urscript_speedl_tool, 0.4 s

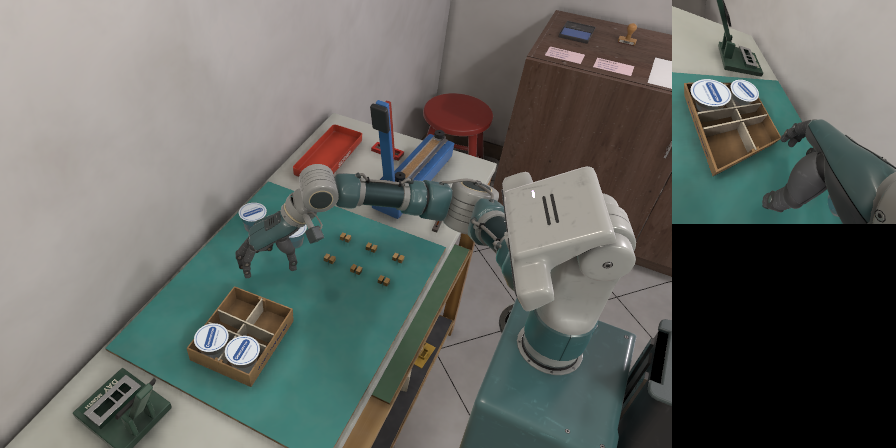R -128 934 837, -1 100 -2, -99 -1 -14, 80, tips 15 -1 125, 24 94 126, 6 94 126, -10 40 66, -22 39 60. Base. Camera 1838, 1 69 72, 100 -1 0

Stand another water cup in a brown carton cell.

speedl(in_tool([-0.121, -0.041, -0.002, 0.00, -0.01, 0.71]), a=5)
rq_move(44)
set_thumb([0.000, 0.000, 0.000])
set_index([0.000, 0.000, 0.000])
set_middle([0.000, 0.000, 0.000])
set_ring([0.000, 0.000, 0.000])
set_little([0.000, 0.000, 0.000])
set_base([0.000, 0.000, 0.000])
